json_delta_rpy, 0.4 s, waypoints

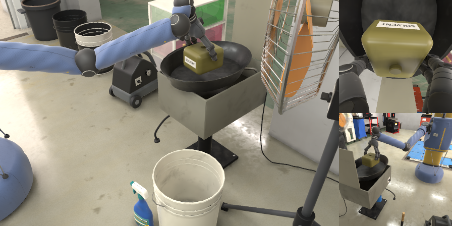R 1034 -628 732, 43 -4 -90, 10 100 0, 124, tips 0 -73 177, 15 73 178, -15 73 179. Camera 71 -1564 1388, 50 62 -60, 77 -64 -2

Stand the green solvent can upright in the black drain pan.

{"arm": {"position": {"x": 0.3, "y": 2.0, "z": -33.2}, "rotation": {"roll": 0.1, "pitch": -0.2, "yaw": 0.0}, "grip": 0.71, "thumb": {"thumb_x": 0.0, "thumb_y": 30.3, "thumb_z": 0.8}, "index": {"index_x": 0.0, "index_y": -26.4, "index_z": 1.8}, "middle": {"middle_x": 0.0, "middle_y": -25.4, "middle_z": 1.8}}}
